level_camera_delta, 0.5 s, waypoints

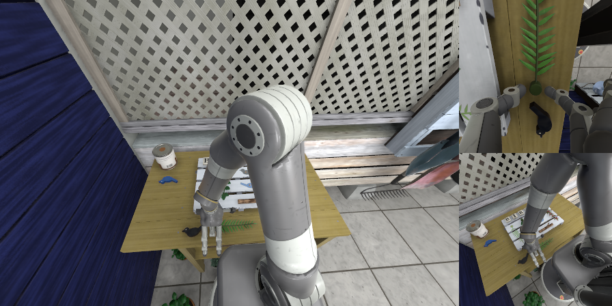R -76 776 278, 0 100 -1, 1 -1 -100, 36, tips 0 -31 176, 30 124 157, 0 28 178, -30 124 157. Base. Camera 810, 0 71 70, 100 0 0

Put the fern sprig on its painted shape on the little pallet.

R500509500500500500481t500511499i500499501m500489499r500498502
